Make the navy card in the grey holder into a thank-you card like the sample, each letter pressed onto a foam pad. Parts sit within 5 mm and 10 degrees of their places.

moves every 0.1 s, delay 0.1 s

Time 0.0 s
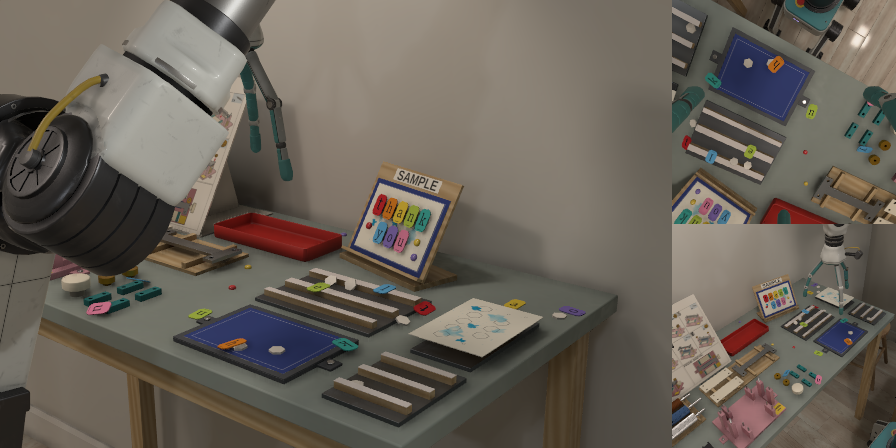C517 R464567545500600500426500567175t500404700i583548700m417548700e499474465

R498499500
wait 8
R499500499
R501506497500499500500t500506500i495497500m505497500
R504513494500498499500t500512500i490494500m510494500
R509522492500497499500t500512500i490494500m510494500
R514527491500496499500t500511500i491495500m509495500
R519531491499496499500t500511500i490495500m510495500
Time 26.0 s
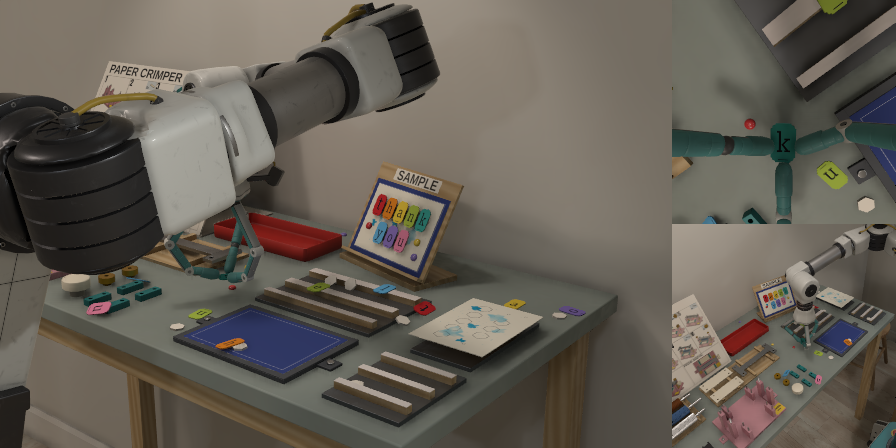C517 R456623571501600504482504402019t500483667i515509668m488507666e510529500

R501499500500433500500
R501499500501433500500
R501499500501434500500
R500499499501434500500
R500499499500433500500
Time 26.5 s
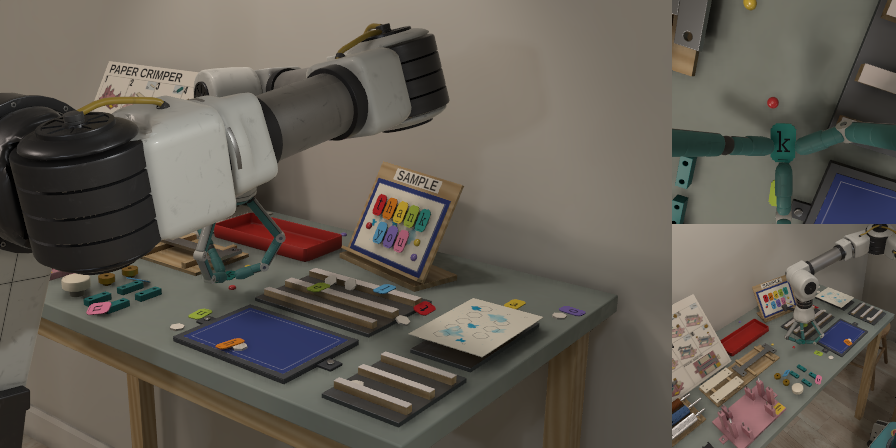C517 R457623571496600503569505428019t500483667i515509668m488507666e512534499

R500499499500433499500e499507502
R500500500500433500500
R500499500500433500500
R500500500500433500500
R500501500500433500500
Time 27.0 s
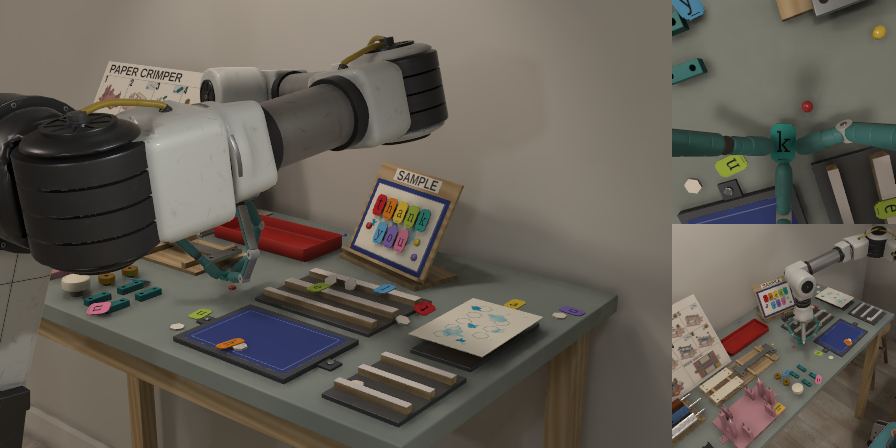C517 R458623571495600499599505513019t500483667i515509668m488507666e512538499

R500502499500434500500
R500505499500435500500
R500507499500437500500
R499511500500444500500
R499512500500454500500
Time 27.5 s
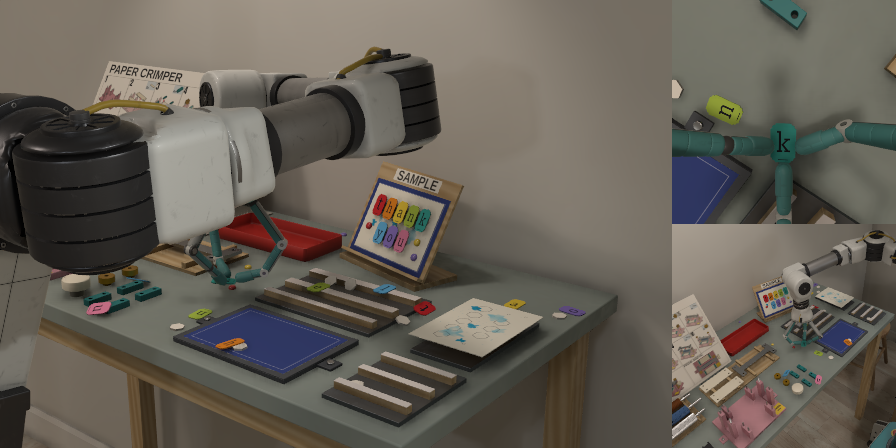C517 R458624570497600496549505587019t500483667i515509668m488507666e511541501

R499510500500470500500
Re499500501
hold
hold
hold
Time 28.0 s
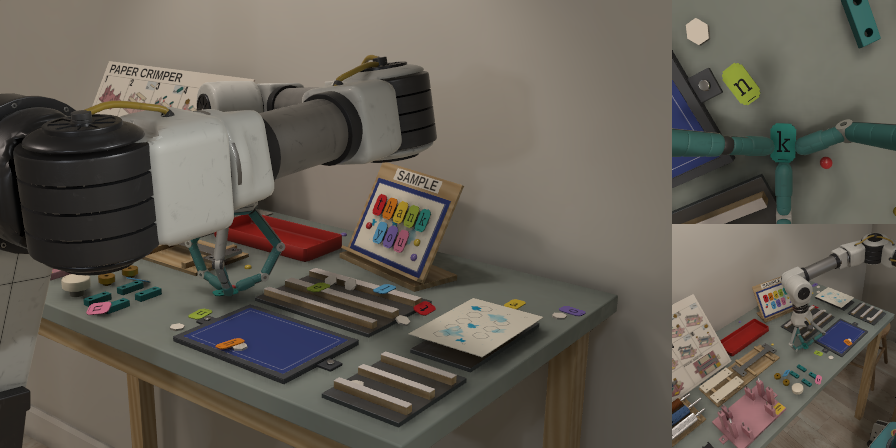C517 R459628570499600495509505599019t500483667i515509668m488507666e510543502

hold
R498502500501500499500
R498505500
R499507500
R499507500
R499505500
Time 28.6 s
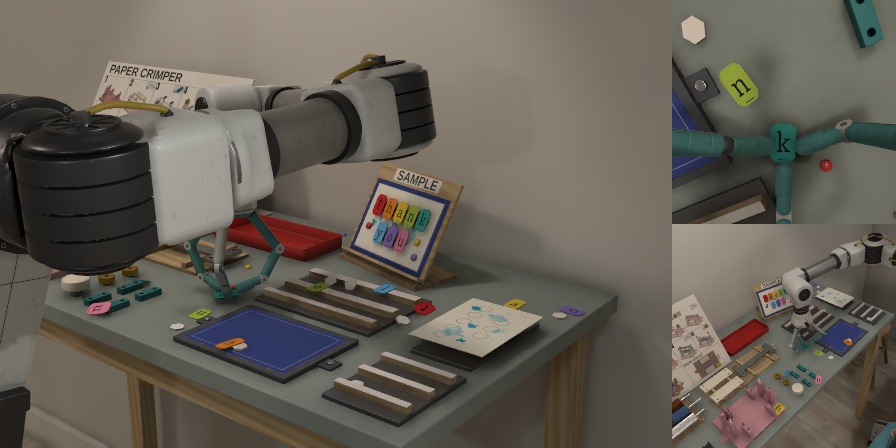C517 R458629570500600496508504600019t500483667i515509668m488507666e510543502

R499503500t500502499i498497498
Rt500501500i499499500
Rt500499500i501500500
Rt500498500i501501500m499501500
Rt500497500i502501500m498501500
Rt500497500i503502500m497502500
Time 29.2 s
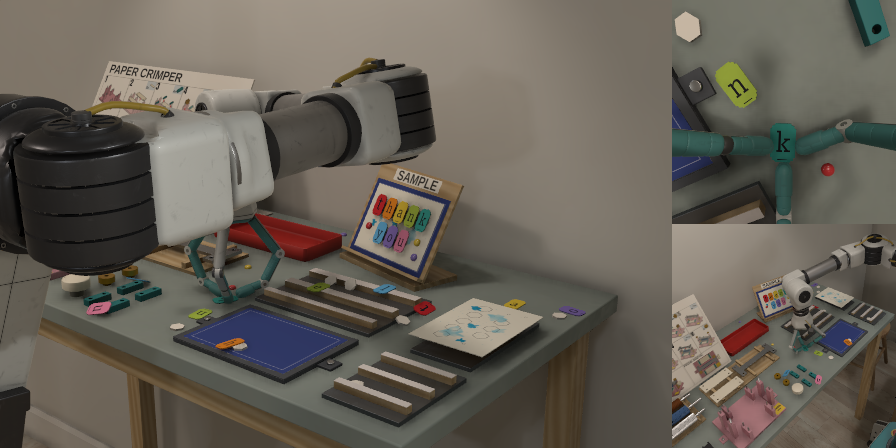C517 R458631570500600496508504600020t500483667i515509667m488507666e510544502

Rt500496500i504502500m497502500
Ri504502501
Rt500499500i503502501
Rm499500500
hold
Ri502501501
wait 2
R499496500
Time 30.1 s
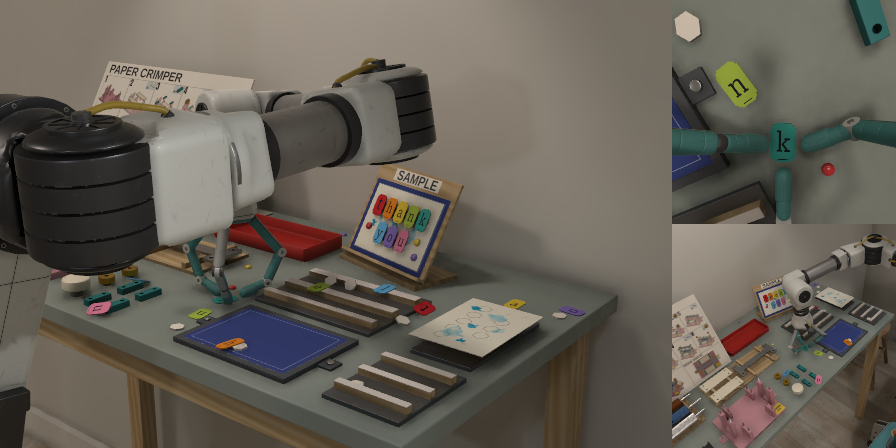C517 R459631570500600496508504600030t500478667i520512667m484509666e510544502

R499490498t500497500i504502501m496502500
R499478493500502499500t500492500i508504501m491505501
R500468485501507498500i505502500m492505501
R503466468503519495500i502501499
R505472451505532492500
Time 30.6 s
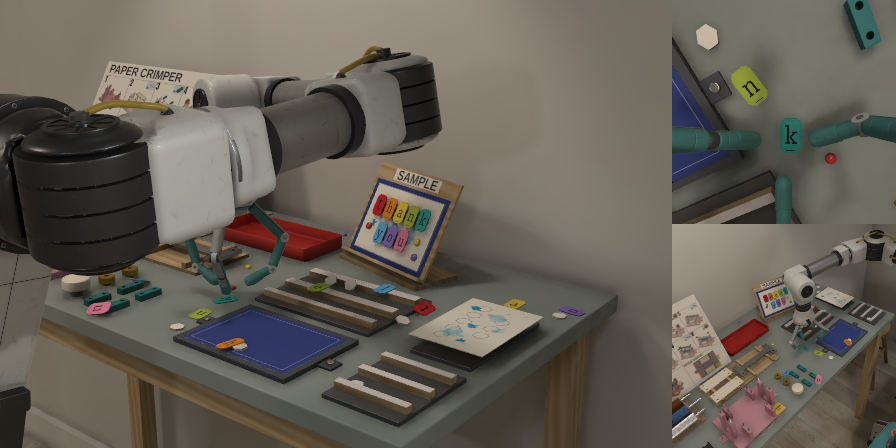C517 R459624568501600497513503599046t500471667i526515668m476514667e511540501

R508482436508543489500
R508491429510549488500
R508497427513551489500
R508500430514549490500
R507503439512540492500
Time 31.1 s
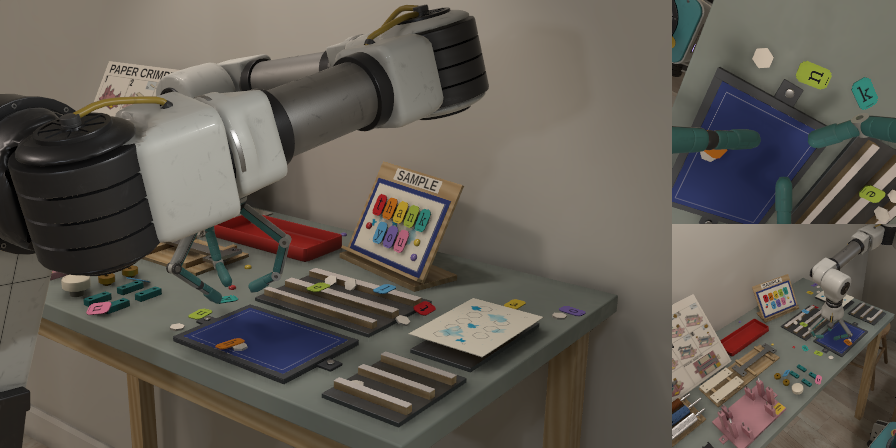C517 R464618542516598506566485573046t500470667i526515667m475514667e521528488

R505505452509530495500
R503504470505518497500
hold
R499500495
hold
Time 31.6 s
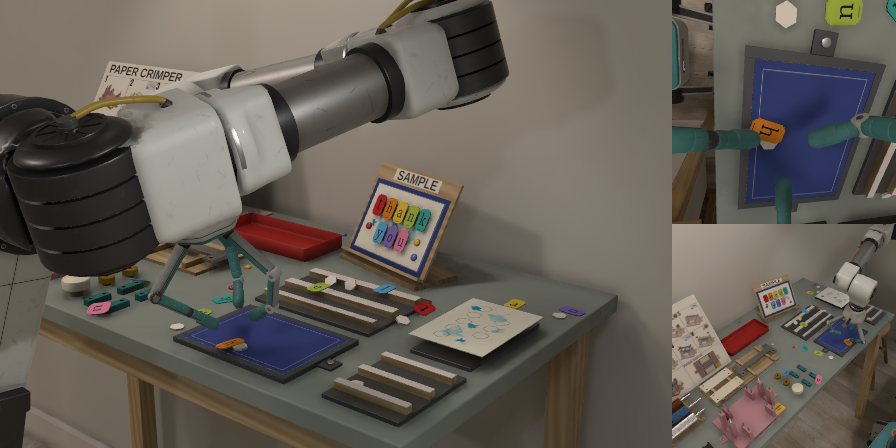C517 R467620527525596509585474545046t500470667i526515667m475514667e524524482

hold
hold
Re501498498
R499500500
Re499495498
hold
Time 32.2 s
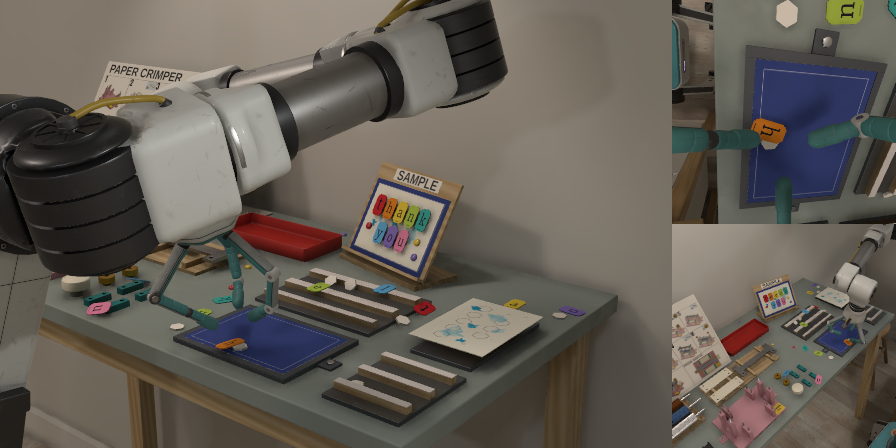C517 R467620527525596509585474545046t500470667i526515667m475514667e524524482

Re499495498
Re499495498
Re498492498
R498500500e497491499
Re497491499
